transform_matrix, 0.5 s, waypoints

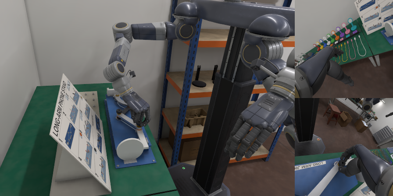R 409 -23 100, 0 0 -100, -57 82 0, 21, tips 15 27 124, 24 64 126, 6 63 125, -10 42 56, -22 42 51. L 337 398 279, 0 0 -100, -100 0 0, 96, tips 15 12 123, 21 -106 124, 4 -106 125, -13 -107 122, -28 -104 102. Base. Camera 781 628 613, -47 -75 -47, -87 50 6
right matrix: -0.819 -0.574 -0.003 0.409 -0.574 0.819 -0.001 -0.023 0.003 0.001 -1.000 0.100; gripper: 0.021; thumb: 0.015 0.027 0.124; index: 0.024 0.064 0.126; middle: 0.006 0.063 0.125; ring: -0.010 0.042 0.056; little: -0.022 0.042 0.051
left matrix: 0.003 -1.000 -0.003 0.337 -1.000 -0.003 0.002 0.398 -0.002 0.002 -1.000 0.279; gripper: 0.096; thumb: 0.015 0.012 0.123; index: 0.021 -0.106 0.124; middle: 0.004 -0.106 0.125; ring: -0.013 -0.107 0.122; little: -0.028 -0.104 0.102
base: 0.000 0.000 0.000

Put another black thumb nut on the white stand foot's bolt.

right matrix: -1.000 -0.023 0.002 0.409 -0.023 1.000 -0.002 -0.024 -0.002 -0.002 -1.000 0.099; gripper: 0.006; thumb: 0.016 0.041 0.121; index: 0.023 0.057 0.123; middle: 0.006 0.057 0.123; ring: -0.011 0.043 0.056
left matrix: 0.002 -1.000 -0.003 0.337 -1.000 -0.002 0.003 0.398 -0.003 0.003 -1.000 0.279
